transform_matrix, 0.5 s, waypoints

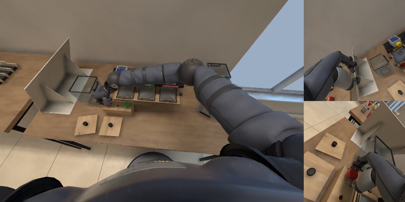R 489 196 845, 2 1 -100, 26 97 2, 25, tips 16 27 124, 24 68 125, 6 66 125, -9 40 62, -21 40 56. L 399 410 1176, 25 -4 -97, -95 16 -25, 16, tips 15 -31 124, 24 -62 125, 7 -62 125, -9 -40 66, -21 -39 60. Base. Camera 118 -11 1405, 52 -8 -85, -16 -99 0
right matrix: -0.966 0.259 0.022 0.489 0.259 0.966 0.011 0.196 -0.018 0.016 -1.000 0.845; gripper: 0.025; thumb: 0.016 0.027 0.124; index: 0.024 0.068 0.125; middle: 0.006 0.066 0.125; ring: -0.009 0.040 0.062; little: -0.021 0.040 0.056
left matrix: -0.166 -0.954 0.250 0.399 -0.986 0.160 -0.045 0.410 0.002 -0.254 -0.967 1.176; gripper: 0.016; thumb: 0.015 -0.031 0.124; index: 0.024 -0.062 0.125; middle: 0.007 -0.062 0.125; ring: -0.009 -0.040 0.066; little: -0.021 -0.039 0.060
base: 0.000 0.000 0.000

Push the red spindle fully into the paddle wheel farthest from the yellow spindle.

right matrix: -0.968 0.249 0.024 0.489 0.249 0.968 0.015 0.196 -0.019 0.021 -1.000 0.909; gripper: 0.011; thumb: 0.019 0.060 0.110; index: 0.021 0.049 0.119; middle: 0.005 0.048 0.117; ring: -0.010 0.040 0.058; little: -0.021 0.040 0.053
left matrix: -0.167 -0.954 0.251 0.399 -0.986 0.161 -0.044 0.410 0.001 -0.255 -0.967 1.176; thumb: 0.015 -0.030 0.124; index: 0.025 -0.062 0.125; middle: 0.007 -0.063 0.125; ring: -0.010 -0.040 0.066; little: -0.021 -0.039 0.058
